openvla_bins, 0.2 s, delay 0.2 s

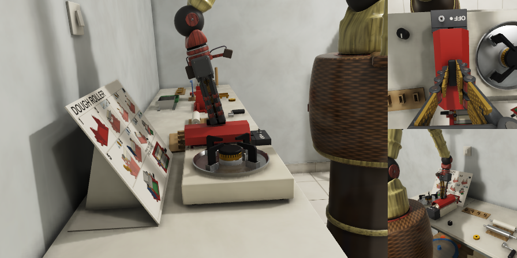R 67 -38 962, 29 92 25, -1 26 -96, 15. Base. Camera 371, -7 -96 -27

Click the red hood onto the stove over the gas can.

129 133 130 128 128 128 1 128 128 128
